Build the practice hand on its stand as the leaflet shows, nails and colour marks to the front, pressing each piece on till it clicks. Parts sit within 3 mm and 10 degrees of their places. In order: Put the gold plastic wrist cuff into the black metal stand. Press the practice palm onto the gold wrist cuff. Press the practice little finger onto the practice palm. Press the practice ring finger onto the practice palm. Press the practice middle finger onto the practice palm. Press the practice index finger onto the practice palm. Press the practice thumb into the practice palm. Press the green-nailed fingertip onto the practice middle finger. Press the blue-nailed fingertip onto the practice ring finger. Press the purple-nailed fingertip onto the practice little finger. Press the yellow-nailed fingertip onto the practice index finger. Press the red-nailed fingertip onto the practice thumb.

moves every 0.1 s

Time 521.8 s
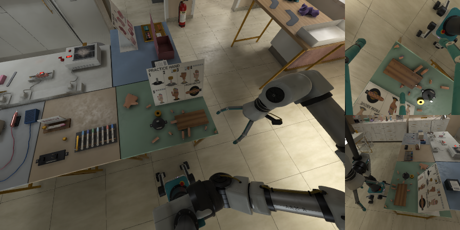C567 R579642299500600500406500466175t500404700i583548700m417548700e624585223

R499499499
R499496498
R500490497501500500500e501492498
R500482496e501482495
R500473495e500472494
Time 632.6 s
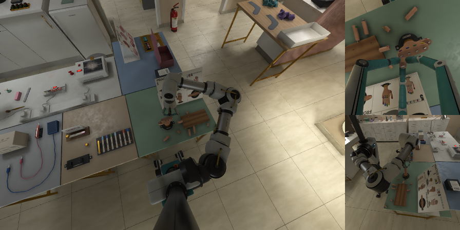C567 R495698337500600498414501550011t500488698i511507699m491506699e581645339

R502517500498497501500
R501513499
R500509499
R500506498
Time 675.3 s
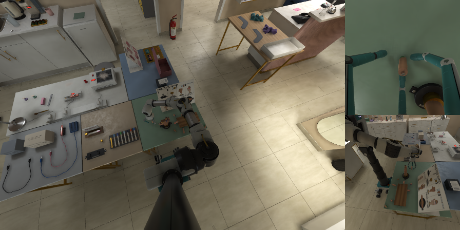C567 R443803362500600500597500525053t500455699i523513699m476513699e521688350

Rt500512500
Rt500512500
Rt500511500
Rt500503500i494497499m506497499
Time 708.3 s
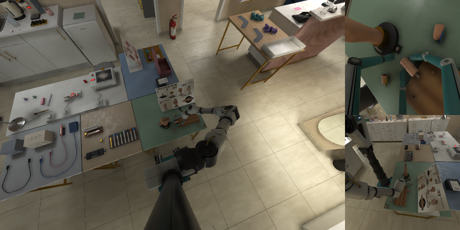C567 R505803359441579481575562523040t500473699i523513699m477514700e600685332

hold
hold
hold
Ri493496500m508495500
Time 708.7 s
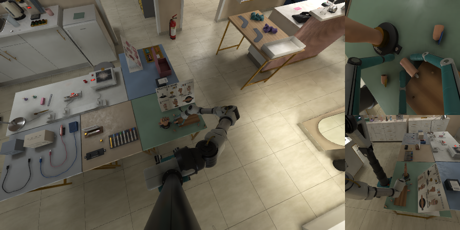C567 R504803359441579482575562523040t500473699i523513699m477513700e600685332

hold
Ri492496500m508495500
hold
Ri497498500
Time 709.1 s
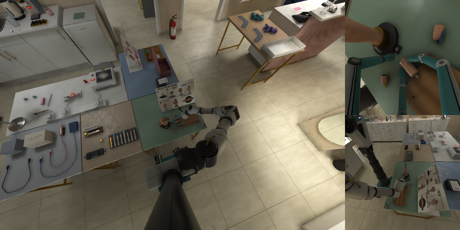C567 R504803359441579482575562523028t500473699i515509700m485508700e600685332

Ri495497499m504499499
Ri493497499m505499498
Ri492497498m507499497
Ri492498498m508499497
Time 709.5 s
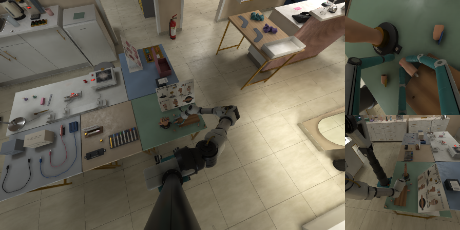C567 R504803359441579482575562523026t500473699i514507700m485508699e600685332

Ri491499497m509499497
Rm510499498
hold
hold
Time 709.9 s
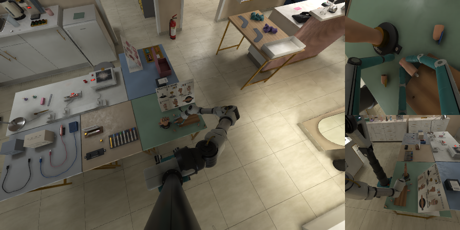C567 R504803359441579482575562523026t500473699i514507700m486508699e600685332

R499495498
R500490495501499499500
R501481484504496496500
R501475470507493492500
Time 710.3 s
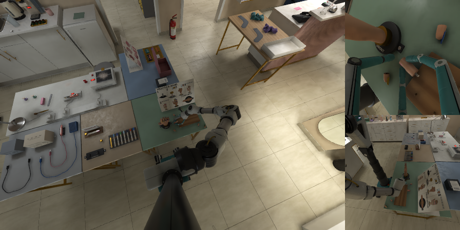C567 R505800357443580482576560526026t500473699i514507700m486508700e601683332

R497472452510488487500e502456513
R491473439512485484500e487449525
R482477433513482483500e467450537
R476481434513481482500e452465540
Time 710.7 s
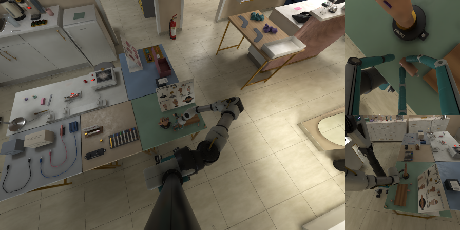C567 R502793339459590486578542545026t500473699i514507700m486508700e598669338

R465486439512480481500e439488540
R454491445512480479500e424512538
R440496454512480478500e399523539
R429501464511479478500e375524534
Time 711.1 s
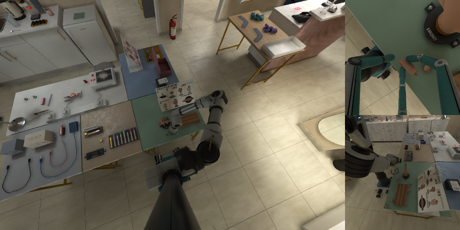C567 R490791322483598491572519566026t500473699i514507700m486508700e575668351

R422504478509481480500e368518523
R420507491507483483500
R422510504505488488500
R427512517
